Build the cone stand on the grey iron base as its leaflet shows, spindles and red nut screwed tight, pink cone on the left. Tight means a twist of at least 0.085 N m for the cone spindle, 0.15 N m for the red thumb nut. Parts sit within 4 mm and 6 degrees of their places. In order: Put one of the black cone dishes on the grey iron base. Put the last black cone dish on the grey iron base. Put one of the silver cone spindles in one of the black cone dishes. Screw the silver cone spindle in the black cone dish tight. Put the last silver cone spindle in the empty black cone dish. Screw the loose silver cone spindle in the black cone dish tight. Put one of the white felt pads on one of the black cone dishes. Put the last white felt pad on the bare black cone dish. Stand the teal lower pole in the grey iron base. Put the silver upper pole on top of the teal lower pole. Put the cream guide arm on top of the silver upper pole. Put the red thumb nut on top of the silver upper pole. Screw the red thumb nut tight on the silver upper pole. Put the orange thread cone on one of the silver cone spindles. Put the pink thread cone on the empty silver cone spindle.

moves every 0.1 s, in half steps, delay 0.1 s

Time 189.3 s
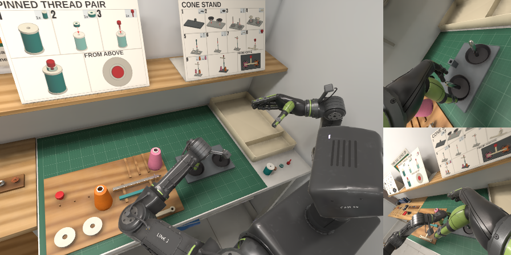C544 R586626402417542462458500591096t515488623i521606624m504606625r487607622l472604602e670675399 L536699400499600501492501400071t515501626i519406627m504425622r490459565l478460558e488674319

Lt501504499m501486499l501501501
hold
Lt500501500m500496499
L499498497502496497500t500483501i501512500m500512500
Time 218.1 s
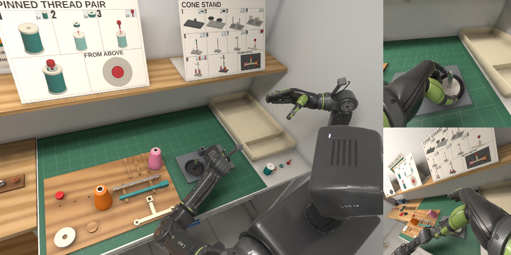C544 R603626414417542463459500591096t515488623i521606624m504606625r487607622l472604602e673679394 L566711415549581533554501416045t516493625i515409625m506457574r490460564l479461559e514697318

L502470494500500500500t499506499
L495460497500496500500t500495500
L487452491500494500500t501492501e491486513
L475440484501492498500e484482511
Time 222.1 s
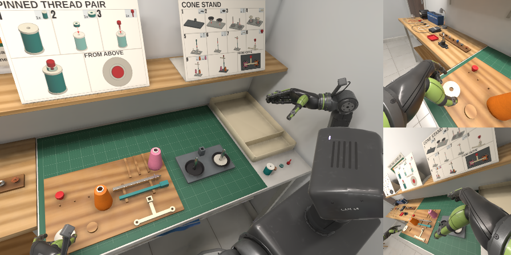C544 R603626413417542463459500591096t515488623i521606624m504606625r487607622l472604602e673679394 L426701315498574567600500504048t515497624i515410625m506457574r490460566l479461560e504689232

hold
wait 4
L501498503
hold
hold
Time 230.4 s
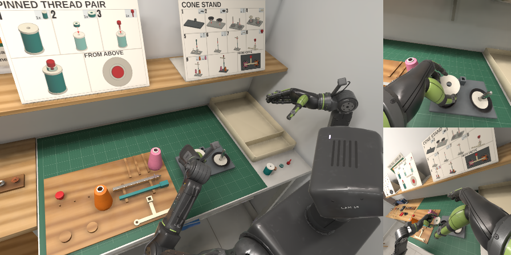C544 R603626413417542463459500591096t515488623i521606624m504606625r487607622l472604602e673679394 L536690399545574550573501432037t515490624i515419625m507455563r490457556l478458551e506701302

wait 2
L498500496
L498502496
L498510496
L498516496
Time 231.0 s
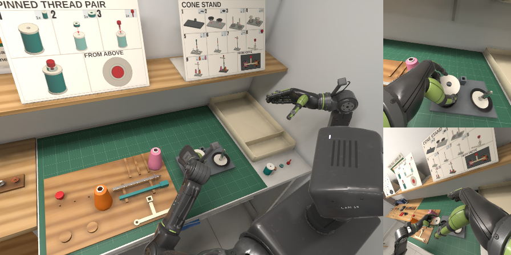C544 R603626413417542463459500591096t515488623i521606624m504606625r487607622l472604602e673679394 L535690399545574550573501432037t515490624i515419625m507455563r490457556l478458551e506702302

L499516497
L499512497
L499512497
L499514497
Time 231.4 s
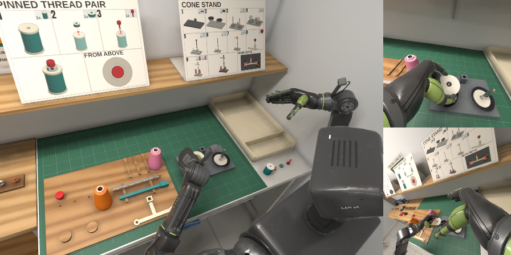C544 R603626413417542463459500591096t515488623i521606624m504606625r487607622l472604602e673679394 L535694399545574550573501432037t515490624i515419625m507455563r490457556l478458551e506703300

L499522497
L499532497
L499536497
L499534497e500506481
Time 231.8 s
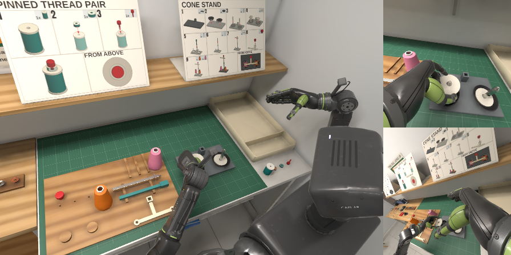C544 R603626414417542463459500591096t515488623i521606624m504606625r487607622l472604602e673679394 L535699399545574550573501432037t516489624i516418625m507455563r490457556l478458551e507704297

L500534496
L500534496
L499526497
L499518497
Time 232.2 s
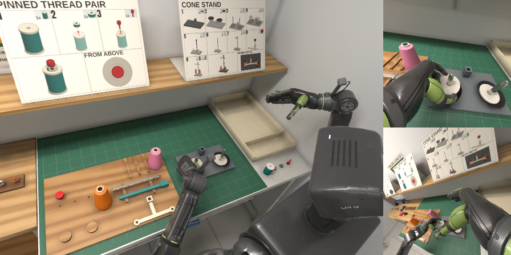C544 R603626413417542463459500591096t515488623i521606624m504606625r487607622l472604602e673679394 L535707399545574550573501432037t516489624i516418625m507455563r490457556l478458551e508706292

L499514497
L499512497
hold
L499500497
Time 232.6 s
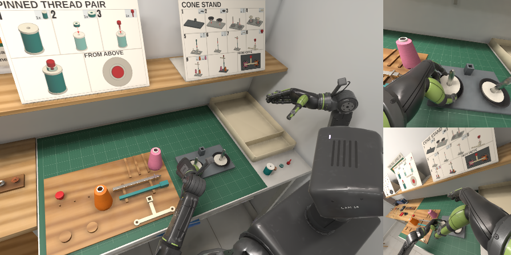C544 R603626413417542463459500591096t515488623i521606624m504606625r487607622l472604602e673679394 L535711399545574550573501432037t516489624i516418625m507455563r490457556l478458551e509707291

hold
Lt499486499
Lt499489499i500512499
Lt500496500i500504500
Lt500501500i500499500
Lt500503500i500497500
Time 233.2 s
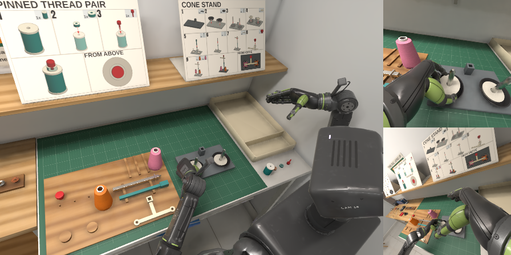C544 R603626413417542463459500591096t515488623i521606624m504606625r487607622l472604602e673679394 L535711399545574550573501432038t516490624i515417625m507455563r490457556l478458551e509707291

Lt500505500i500495500
Lt499508500i500493500m500501505r500500503l500502504
Lt499509500i500493500m500500506r500501504l500501503
Lt498510500i500492500m500500506r500502507l501502506
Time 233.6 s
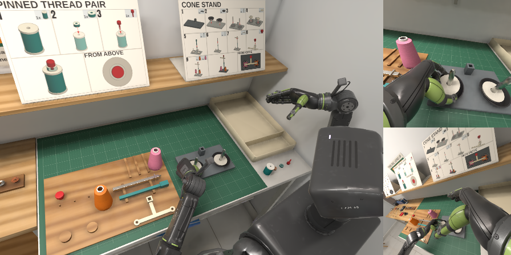C544 R603626413417542463459500591096t515488623i521606624m504606625r487607622l472604602e673679394 L535711399545574550573501432040t517490624i516415626m507456566r490458558l478459553e509707291

Lt498511499i499491499m500500506r500501504l500500503
Lt497512499m500501505r500499503l500500503
Lt497513499i499490499r500500502l500500502
Lt497514499i499489499
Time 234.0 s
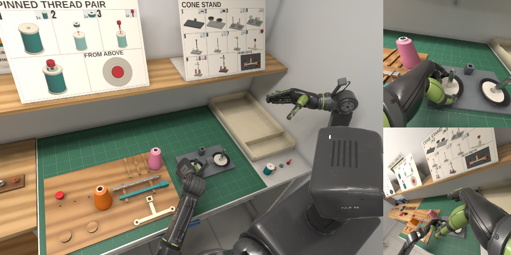C544 R603626413417542463459500591096t515488623i521606624m504606625r487607622l472604602e673679394 L535711399545574550573501432040t516491625i515414626m507456573r490458563l478460557e509707291

Lt497515499i499488499m500500501
Lt497516498i499487498r500501501l500500501
Lt497516498i500497499r500501502
Lt496516497i500505500
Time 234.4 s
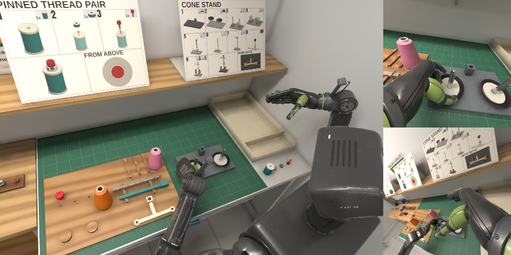C544 R603626414417542463459500591096t515488623i521606624m504606625r487607622l472604602e673679394 L534711399545574551574501433049t516494625i515403624m507456574r490460565l478460559e509707291

Li500507501l501501501
Lt496515497
Lt496515498
hold
L507498493t495515497
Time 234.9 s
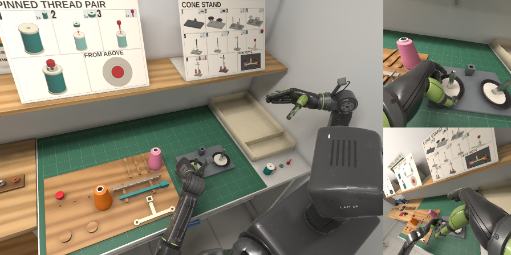C544 R603626414417542463459500591096t515488623i521606624m504606625r487607622l472604602e673679394 L534711399545574551574502433047t516495624i515410625m507456574r490460566l479461560e509707291

L507490493
L506480494t496515497
L498466496498504503500t501497500
L490460493493506507500t503490502
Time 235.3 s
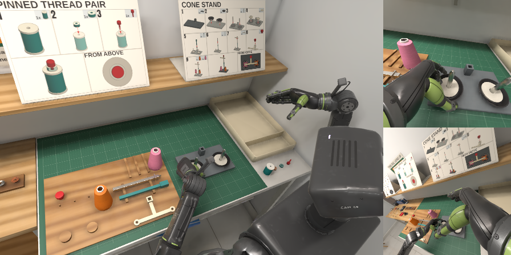C544 R604626413417542463459500591096t515488623i521606624m504606625r487607622l472604602e673679394 L535709398545574550574501432060t512508622i515410625m507456574r490460566l479461560e509707291

L471462482487510513500t503489502
L455466471485512516500
L441474459483514520500e437456495
L433482452480516523500e433450483
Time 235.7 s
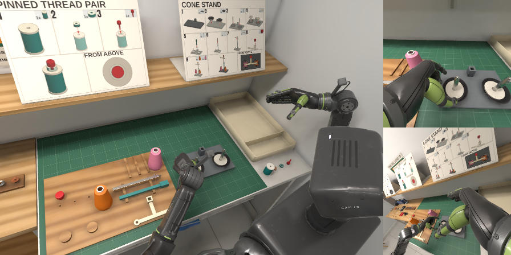C544 R603626414417542463459500591096t515488623i521606624m504606625r487607622l472604602e673679394 L530701395541582541569502427049t515498624i515410625m507456574r490460566l479461560e501701295

L427486451479518525500
L425488450479518525500
L425488450481518526500
L423484450481516526500
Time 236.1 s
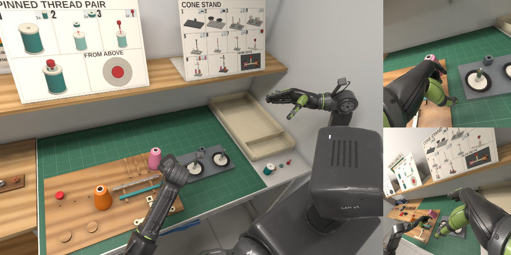C544 R603626413417542463459500591096t515488623i521606624m504606625r487607622l472604602e673679394 L513699384529593523559501419048t515497624i515410625m507456574r490460566l479461560e487690290

L419486452481516526500
L422492455484516525500
L436502463487514520500
L452510474491510518500
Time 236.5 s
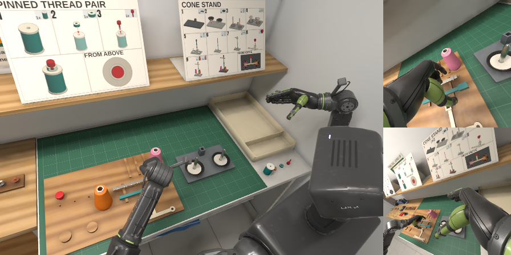C544 R603626413417542463459500591096t515488623i521606624m504606625r487607622l472604602e673679394 L495697373511599507548501412048t515497624i515410625m507456574r490460566l479461560e478680282

L474518485493506515500
L490524493495504508500
L498516496
hold
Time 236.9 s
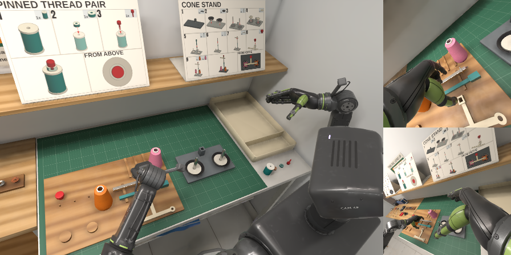C544 R603626413417542463459500591096t515488623i521606624m504606625r487607622l472604602e673679394 L488701369501600500542500409048t515497624i515410625m507456574r490460566l479461560e477678278

L499498497502500501500
hold
hold
Lt500501500i501498500m499500504
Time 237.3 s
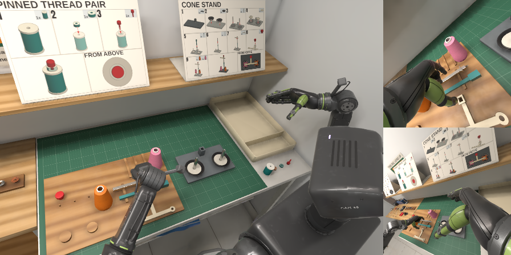C544 R603626413417542463459500591096t515488623i521606624m504606625r487607622l472604602e673679394 L488701369501600501542500409048t515497624i515410625m507456574r490460566l479461560e477678277

Lt500506501i504492501m499495523
Lt500512500i506490500m498472543
Lt500513499i506491500m498449544
Lt500509498i505492498m500451526
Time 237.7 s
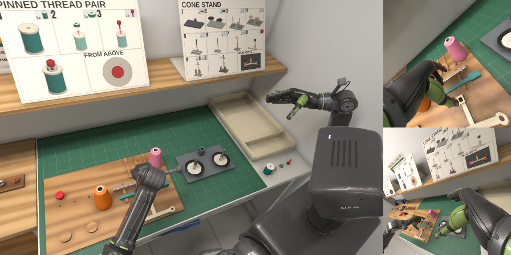C544 R603626413417542463459500591096t515488623i521606624m504606625r487607622l472604602e673679394 L488701369501600501542500409069t515506625i519401626m503443610r490460566l479461560e477678277

Lm503467507
Li502497499m502482500
hold
hold
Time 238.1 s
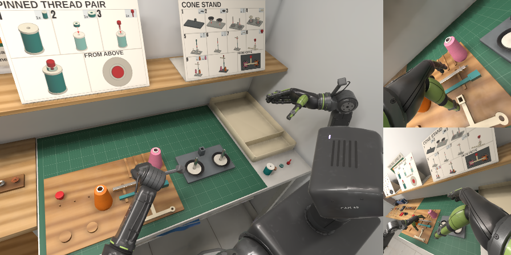C544 R603626413417542463459500591096t515488623i521606624m504606625r487607622l472604602e673679394 L488701369501600501542500409096t515512623i523394624m506397625r490460566l479461560e477678277

hold
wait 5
L500504500t500485501i500513501m500510500
L500510500t500482501i500516501m500512500
L501512498t500484501i500514500m500512500
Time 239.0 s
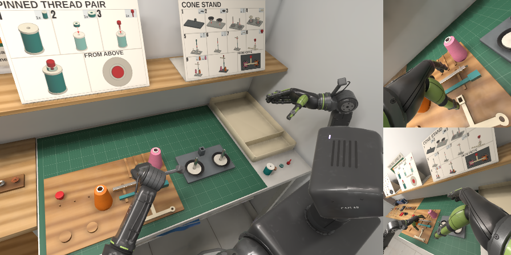C544 R603626413417542463459500591096t515488623i521606624m504606625r487607622l472604602e673679394 L488702369501600501542500409088t515504624i524402625m506399625r490460566l479461560e477679277

L501512498t500486500i500512500m500512500
L500512500t500486500i500513500m500512500
L500512500499500502500t500487500i500513500m500512500
L501518498t500489500i500512500m500512500
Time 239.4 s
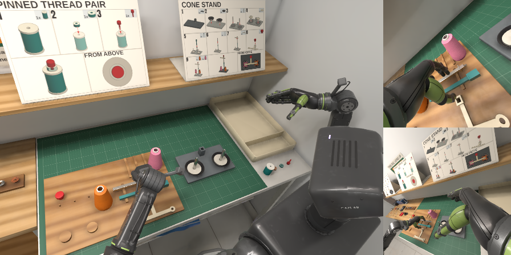C544 R603626413417542463459500591096t515488623i521606624m504606625r487607622l472604602e673679394 L488705370501600500542500409053t515485624i524420625m506415625r490460566l479461560e478680277

L501524498t500492500i500506500m500512500
L501524498t500499500i500505500m501511500
L501522498t500498500i500503500m501505500
L499518497i500501500m500501500
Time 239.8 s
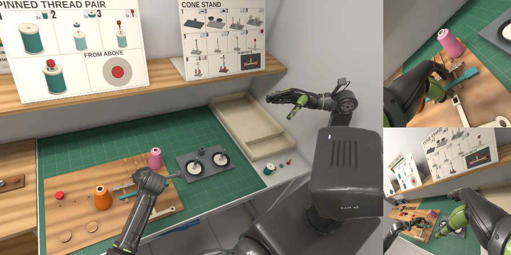C544 R603626413417542463459500591096t515488623i521606624m504606625r487607622l472604602e673679394 L488711370500600500542500409033t515478624i524429625m506429625r490460566l479461560e479681276

L499512497t501486497i499507499m499505498r500499498l500499498
Lt500497499i500502499m500503499r500500499l500500499
L499504497t501488497i499507498m500508498r500500498l500500498
Lt500506502i501497501m500498502r500500501l500500501
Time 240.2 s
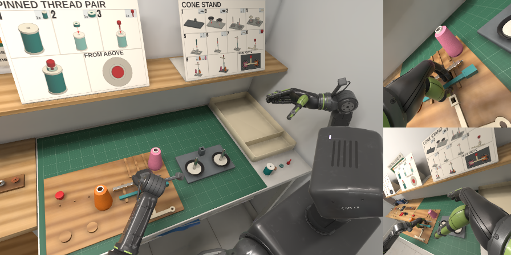C544 R603626413417542463459500591096t515488623i521606624m504606625r487607622l472604602e673679394 L488713370500600500542500409021t515470623i523434624m506434624r490460565l479461559e479682275

Lm500496502l500500501
hold
Li500499500
Lm500498500
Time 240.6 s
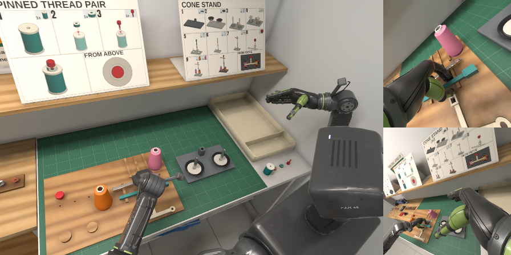C544 R603626413417542463459500591096t515488623i521606624m504606625r487607622l472604602e673679394 L488713370500600500542500409028t515475625i524431625m506431625r490460566l479461559e480683275

L502498501
Lm500499500
L501498498
hold
L499498497m500501500
Lt500494500i500504500m500505500
hold
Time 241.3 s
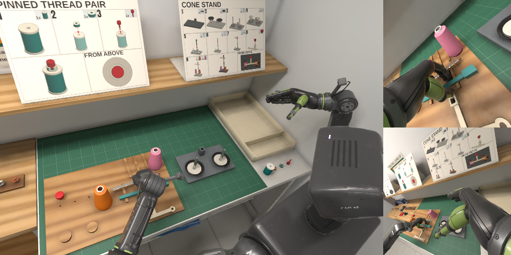C544 R603626413417542463459500591096t515488623i521606624m504606625r487607622l472604602e673679394 L488713370500600500542500409029t515475625i524431625m506430625r490460566l479461559e480683275

Lt500494500i500504500m500505500
Lt500495500i500505500m500505500
Lt500495500m500505500
Lt500495500i500505500m500505500
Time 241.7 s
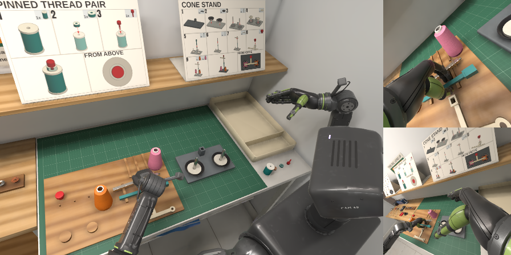C544 R603626413417542463459500591096t515488623i521606624m504606625r487607622l472604602e673679394 L488713370500600500542500409017t515468625i524436625m506437625r490460566l479461559e480683275

Lt500499500i500505500m500505500
Li500505500m500505500
Lt500495499i500501500m500502499
Lt501484495i499504498m500504497r500500498l500500498
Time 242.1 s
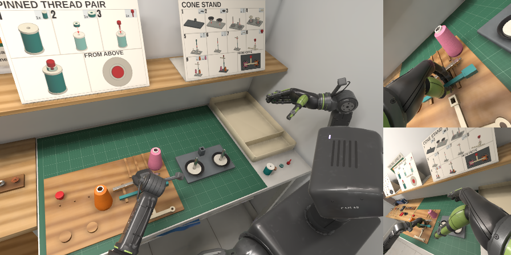C544 R603626413417542463459500591096t515488623i521606624m504606625r487607622l472604602e673679394 L488713370500600500542500409010t515467625i524442626m506442626r490460566l479461559e480683275

Lt502476491i498507497m499507496r500500497
Lt502476490i498510496m499510495l501500497
Li498511496m499512495r500500497
Lr500500497l501499498
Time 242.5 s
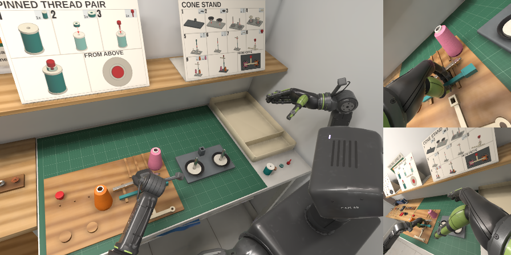C544 R603626413417542463459500591096t515488623i521606624m504606625r487607622l472604602e673679394 L488713370500600500542500409006t515463624i524441625m506441625r490460563l479461557e480683275

Ll500500498
Lm500512494r500500497l500500498
hold
L501492498501500498500r499500497l500499498
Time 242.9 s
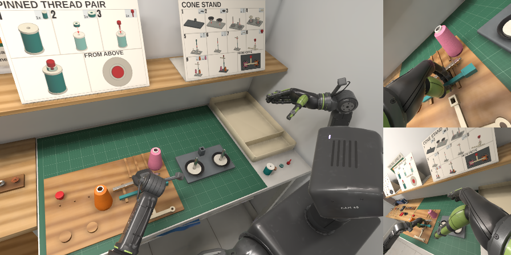C544 R603626413417542463459500591096t515488623i521606624m504606625r487607622l472604602e673679394 L488713370500600500542500409006t515463624i524441625m507441625r491460560l479461554e480683275

L501482498
L500470500503500495500
L500466500507500490500r500499499l500499498
L505460503508500484500
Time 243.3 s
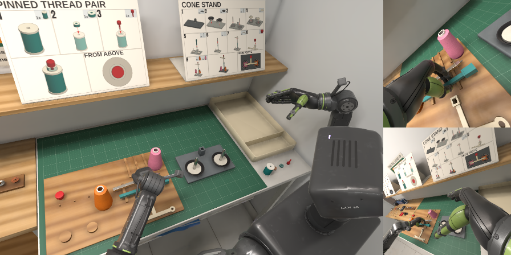C544 R603626413417542463459500591096t515488623i521606624m504606625r487607622l472604602e673679394 L488709370503600502542500409006t516463624i524441625m507442625r490460558l478460553e479682276

L512454510510500478500
L521450519512498474500t502479491r500499499
L530450527514498471500
L536450533516498468500
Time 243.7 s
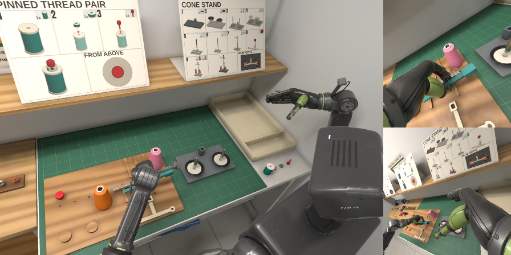C544 R603626413417542463459500591096t515488623i521606624m504606625r487607622l472604602e673679394 L493699374520597510543500410006t516463624i524441625m507442625r490459557l478459551e478681277

L540454538514498466500r500498499l500499500e505506529
L542458539514498466500
L543462540516498468500
L545464541518498469500
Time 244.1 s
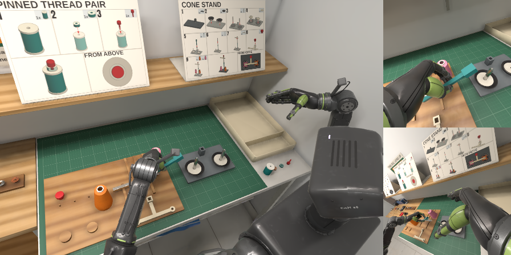C544 R603626413417542463459500591096t515488623i521606624m504606625r487607622l472604602e673679394 L503689383544587521544499410006t516463624i524441625m507442625r490457556l478458551e480682283

L545466541518498469500
L545466541517498466500
L547468542517500466500
L547470545518500469500
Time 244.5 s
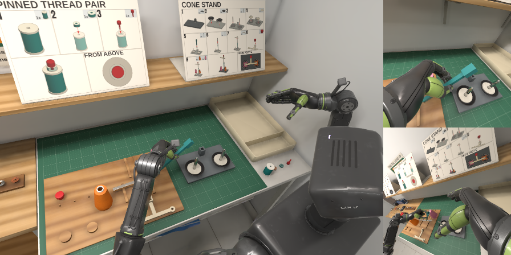C544 R603626413417542463459500591096t515488623i521606624m504606625r487607622l472604602e673679394 L513682393564570532545500411006t516463624i524441625m507442625r490457556l478458551e485687290

L546472544518500469500
L546472544518500469500
L546472546518500469500
L547474549518500469500
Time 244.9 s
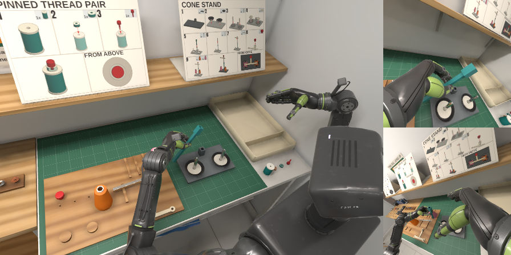C544 R603626413417542463459500591096t515488623i521606624m504606625r487607622l472604602e673679394 L524675404578548539544501410006t516463624i524441625m507442625r490457556l478458551e493693298

L547476549516500468500
L547480549516500468500
L546488551518500469500e542514532
L540500545516500472500e522504521
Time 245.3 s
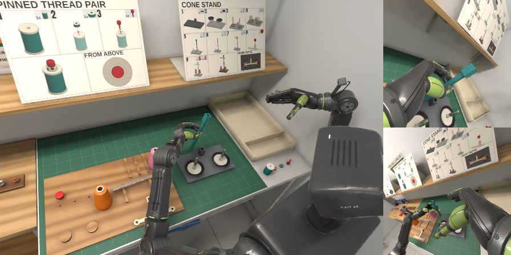C544 R603626414417542463459500591096t515488623i521606624m504606625r487607622l472604602e673679394 L535670416588522543544501410006t516463624i524441625m507442625r490457556l478458551e504698306

L527512532512500477500e511502509
L514520519509498482500e506504502
L507524507507498485500e503506495
L502518501505500492500t503479492i498511496m498512494e503504495
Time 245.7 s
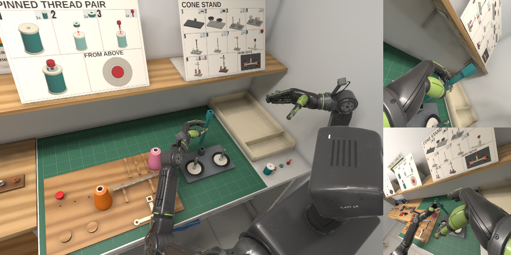C544 R603626413417542463459500591096t515488623i521606624m504606625r487607622l472604602e673679394 L541673423589504545544502410006t516463624i524441625m507442625r490457556l478458551e507699309

hold
hold
hold
hold
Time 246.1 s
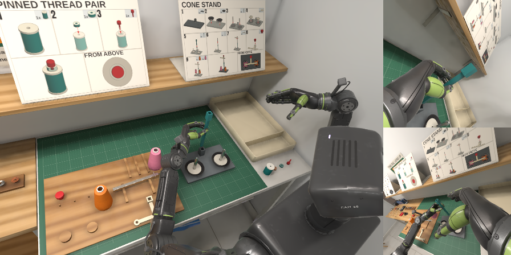C544 R603626413417542463459500591096t515488623i521606624m504606625r487607622l472604602e673679394 L541674424590501545544502410006t516463624i524441625m506442625r490457556l478458551e507700308

hold
L499498494
hold
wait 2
L503500492503500499500
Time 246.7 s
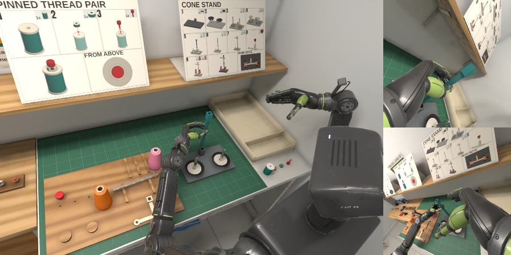C544 R603626413417542463459500591096t515488623i521606624m504606625r487607622l472604602e673679394 L541674423590501545544502410006t516463624i524441625m506442625r490457556l478458551e507700308

L507504490506500499500e497502491
L507504490506502499500e491498492
L505502492506502499500e494500494
L504506493
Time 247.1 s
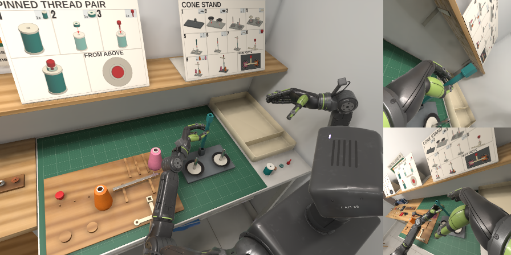C544 R603626413417542463459500591096t515488623i521606624m504606625r487607622l472604602e673679394 L542676422590499544544505410006t516463624i524441625m506442625r490457556l478458551e506700306

L500510496
L499506497
hold
hold
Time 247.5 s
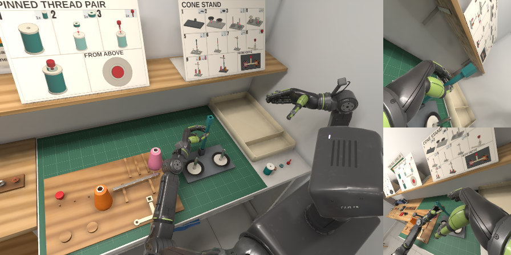C544 R603626413417542463459500591096t515488623i521606624m504606625r487607622l472604602e673679394 L542678422590498544544505410006t516463624i524441625m506442625r490457556l478458551e507701306

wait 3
L499498497
L499500497t502479492i498512495m500511495
L499502497
L499502497
L499502497
L499502497
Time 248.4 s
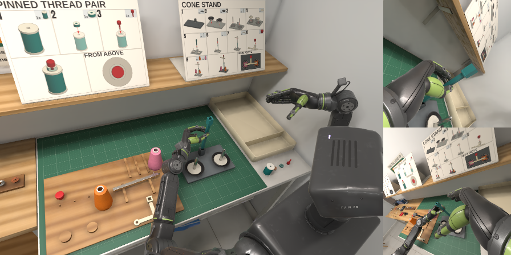C544 R603626413417542463459500591096t515488623i521606624m504606625r487607622l472604602e673679394 L542678422590498544544505410006t515464624i524442625m507442625r490457556l478458551e507701306

L501502498
L501502498
L499504497
L499498497
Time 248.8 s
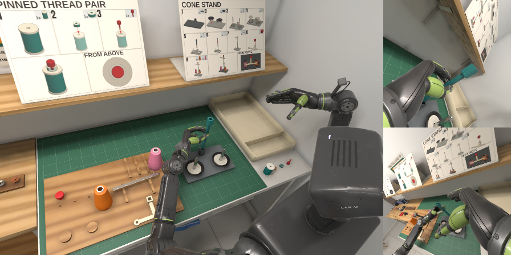C544 R603626413417542463459500591096t515488623i521606624m504606625r487607622l472604602e673679394 L543679422590498544544505410006t516464624i524442625m507442625r490457556l478458551e508701306

hold
hold
hold
hold
